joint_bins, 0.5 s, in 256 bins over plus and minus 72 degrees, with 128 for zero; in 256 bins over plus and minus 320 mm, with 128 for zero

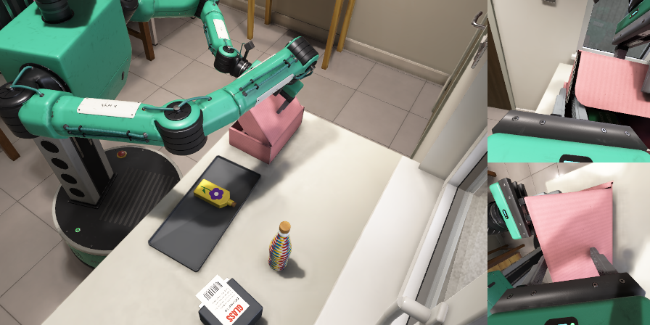R joints 95 2 -90 59 116 -98 -10, 613 85 886, -36 13 -92, 86 -32 -39, 83. L joints 51 57 -69 126 -8 -47 79, 626 188 841, 93 -31 -19, -31 -95 1, 12. Torso joints 464. Base. Camera 724 -764 1651, -13 61 -78, 97 23 2

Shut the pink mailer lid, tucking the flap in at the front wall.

128 128 128 128 128 128 128 192 126 139 128 140 130 127 131 28 128 128 128 128
